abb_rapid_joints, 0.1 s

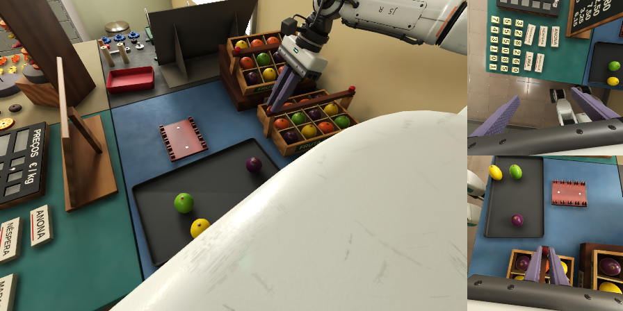R joints 91 89 -94 93 -71 78 -66, 412 -460 123, 14 33 -93, 93 -38 1, 16. L joints 128 58 -104 117 117 -98 59, 363 249 280, 0 0 -100, 0 -100 0, 128. Torso joints 354. Base. Head -42 52. Camera 124 -49 516, 46 -41 -79, -67 -74 0
T_ROB_R: MoveAbsJ [91.1,88.8,-93.7,93.4,-71.1,78.0,-65.7], vmax, fine, tool0;
T_ROB_R: g_MoveTo 16.4;
T_ROB_L: MoveAbsJ [128.4,57.7,-103.6,117.1,116.7,-97.9,59.0], vmax, fine, tool0;
T_ROB_L: g_MoveTo 128.0;
Set_torso [353.6];
Set_base [0.0,0.0,0.0];
Set_head [-42.0,52.0];

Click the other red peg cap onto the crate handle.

T_ROB_R: MoveAbsJ [90.3,88.4,-94.5,93.2,-71.3,76.8,-65.9], vmax, fine, tool0;
T_ROB_R: g_MoveTo 0.4;
T_ROB_L: MoveAbsJ [128.3,57.3,-103.6,116.7,116.7,-98.0,58.9], vmax, fine, tool0;
Set_base [0.1,0.0,0.0];
Set_head [-41.8,52.0];
